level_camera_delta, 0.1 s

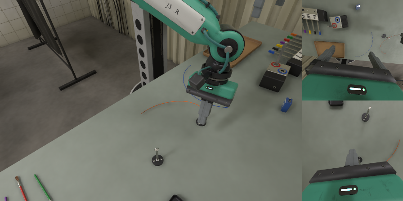R 115 425 333, -15 96 -24, -85 0 53, 0. L 323 231 577, 0 100 0, -80 0 -59, 110. Base. Camera 1347, -5 72 70, 100 6 0

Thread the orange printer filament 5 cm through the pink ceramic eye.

R500500500500500500520 L500500500500500500500 B500500500
